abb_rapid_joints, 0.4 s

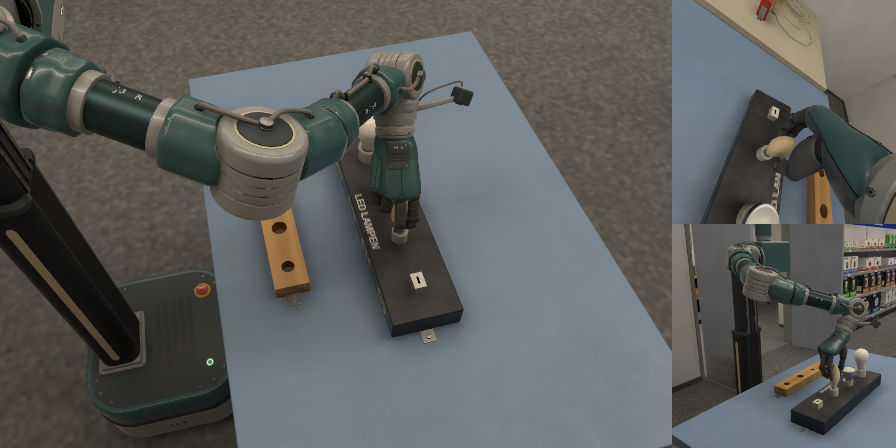R joints 77 34 -98 79 63 -105 149, 565 -236 120, 0 0 -100, -20 -98 0, 31, tips 15 23 124, 24 70 125, 6 69 125, -10 43 56, -22 41 51. Torso joints 780. Base. Camera 347 -770 874, 12 58 -81, 97 -23 -2
MoveAbsJ [77.1,33.9,-97.9,79.0,62.9,-105.2,148.9], vmax, fine, tool0;
g_MoveTo 30.6;
Set_thumb [15.2,23.4,124.3];
Set_index [23.9,69.5,125.2];
Set_middle [5.6,68.6,125.1];
Set_ring [-9.8,43.1,56.1];
Set_little [-21.7,41.4,51.1];
Set_torso [780.5];
Set_base [0.0,0.0,0.0];

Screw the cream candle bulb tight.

MoveAbsJ [82.1,45.0,-107.3,98.3,46.3,-85.2,119.9], vmax, fine, tool0;
g_MoveTo 39.7;
Set_thumb [15.2,19.9,124.3];
Set_index [23.8,74.1,125.2];
Set_middle [5.6,74.1,125.1];
Set_ring [-9.7,39.8,60.8];
Set_little [-21.3,39.9,55.7];
Set_base [0.1,0.0,0.0];
